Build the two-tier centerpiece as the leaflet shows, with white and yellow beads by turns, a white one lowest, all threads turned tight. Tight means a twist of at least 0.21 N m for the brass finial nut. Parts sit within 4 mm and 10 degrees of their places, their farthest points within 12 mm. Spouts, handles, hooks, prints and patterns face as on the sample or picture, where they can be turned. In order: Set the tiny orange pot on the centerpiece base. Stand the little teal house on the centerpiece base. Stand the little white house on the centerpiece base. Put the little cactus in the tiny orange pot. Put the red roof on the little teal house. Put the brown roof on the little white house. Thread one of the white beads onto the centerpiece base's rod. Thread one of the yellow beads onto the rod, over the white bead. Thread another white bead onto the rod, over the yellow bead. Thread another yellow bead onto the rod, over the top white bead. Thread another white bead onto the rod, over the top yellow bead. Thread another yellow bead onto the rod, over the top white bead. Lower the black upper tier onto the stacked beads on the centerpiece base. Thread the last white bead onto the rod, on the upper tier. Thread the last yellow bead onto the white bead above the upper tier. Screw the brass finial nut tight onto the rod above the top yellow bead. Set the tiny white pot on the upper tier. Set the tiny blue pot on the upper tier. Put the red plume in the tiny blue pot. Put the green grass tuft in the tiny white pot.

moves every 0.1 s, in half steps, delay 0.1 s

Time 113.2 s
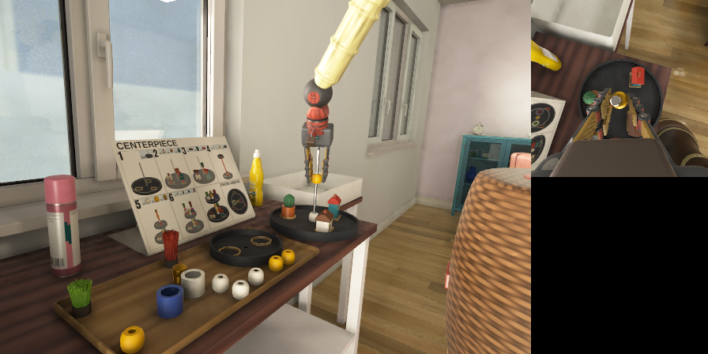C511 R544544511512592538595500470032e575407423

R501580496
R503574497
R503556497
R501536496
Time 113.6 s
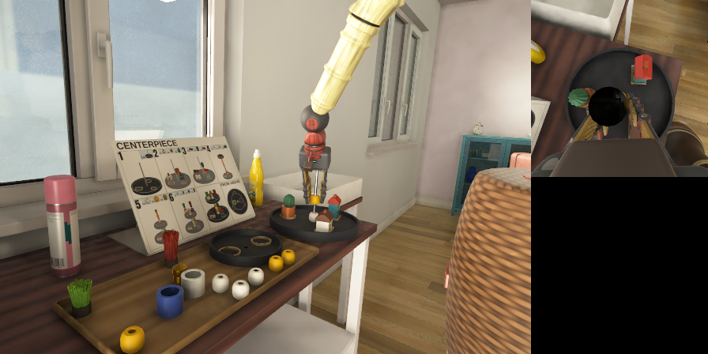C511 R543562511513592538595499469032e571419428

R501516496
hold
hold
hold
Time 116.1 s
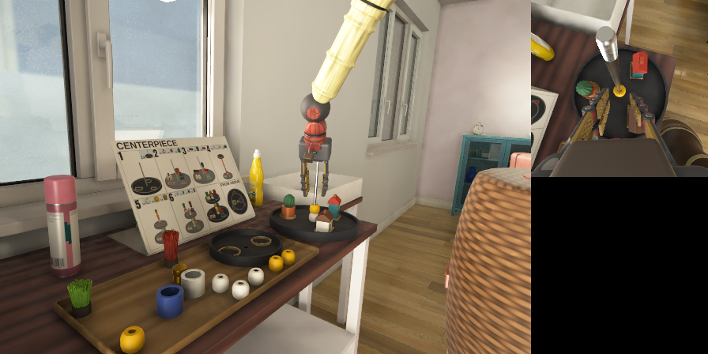C511 R541552504512591539596500470042e573409421

R463466415489474501500
R455484397487470501500
R454496393485468500500
R454504394485468500500
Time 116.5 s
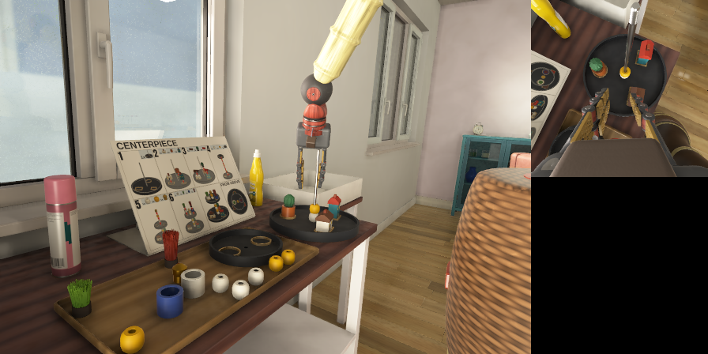C511 R534544489504594534599500487042e573399412

R454510394485466500500
R452510394485466500500
R454512394485468500500
R454512394486468498500
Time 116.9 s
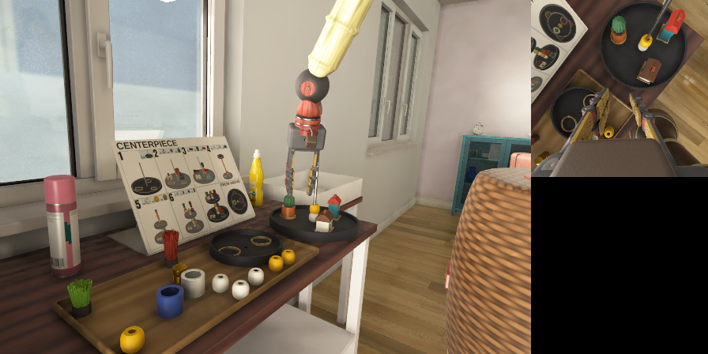C511 R524546467498597526599500511042e569394405

R456512393485466496500
R454512393485466496500
R456512395485466496500
R456514395486466496500
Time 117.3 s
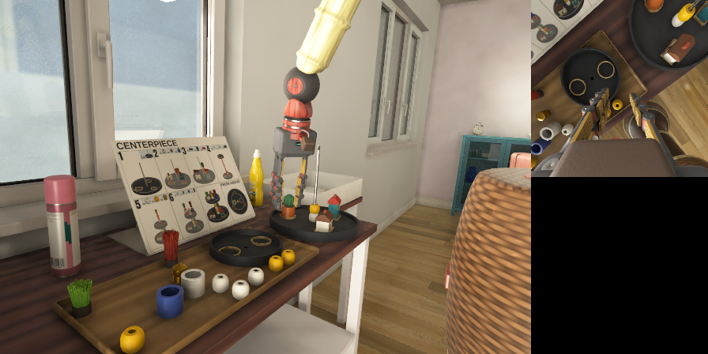C511 R514549445495599516594499534042e563393399

R456518395487468494500
R457526397487468494500
R457536404487470494500
R466556418489474495500
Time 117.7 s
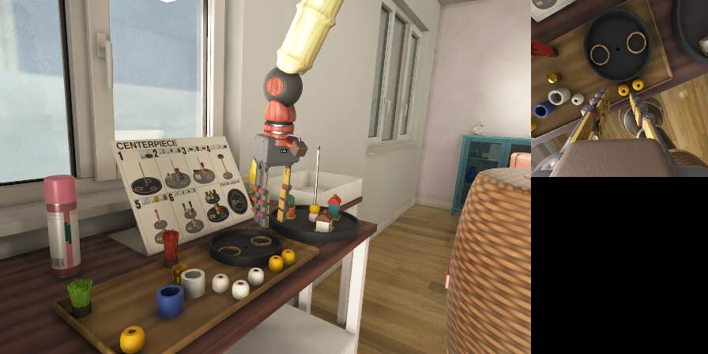C511 R505552426497600508585499553042e555395392

R475570437491480495500
R489568464494488498500
R497552487
R502526499
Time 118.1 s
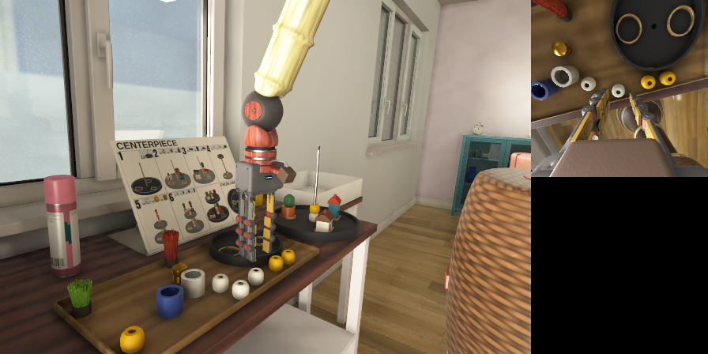C511 R498567410501600501575499567042e544405389

hold
R502498499
hold
hold
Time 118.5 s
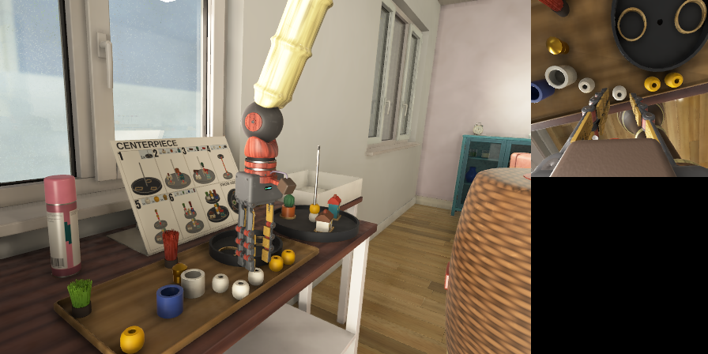C511 R498570410500600500574500567042e542408390

hold
R503498503
hold
R503498503
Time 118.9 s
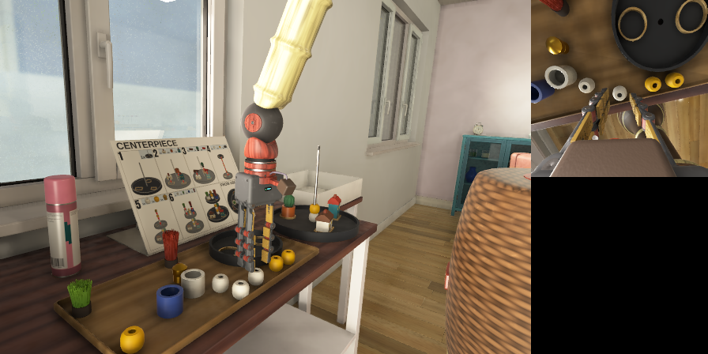C511 R497571410500600500574500567042e542408390

hold
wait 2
R502506501
R502516501
R504524501
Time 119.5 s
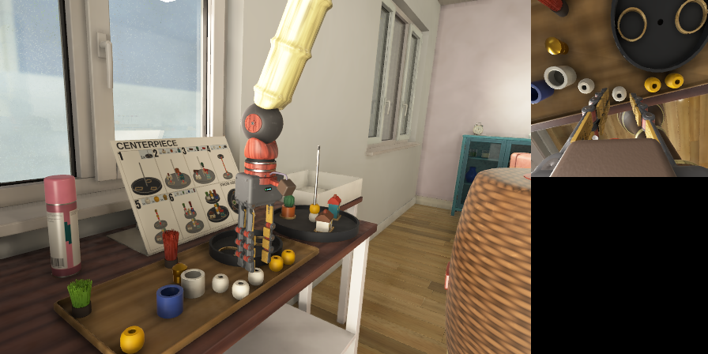C511 R497571410500600500574500567042e542409390

R502526501
R502526499
R502520499
R504510501
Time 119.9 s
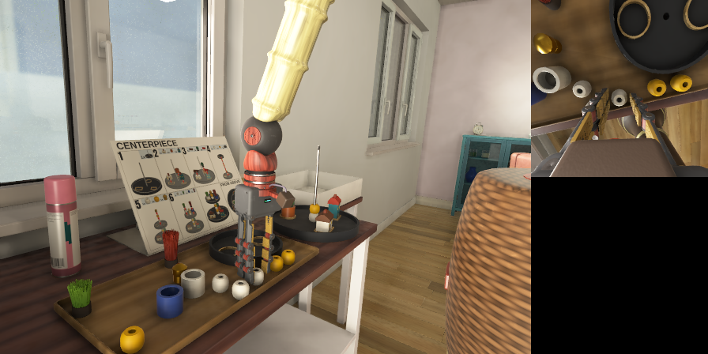C511 R497577410500600500574500567042e539413391

hold
hold
R502496501500500500486
hold
hold
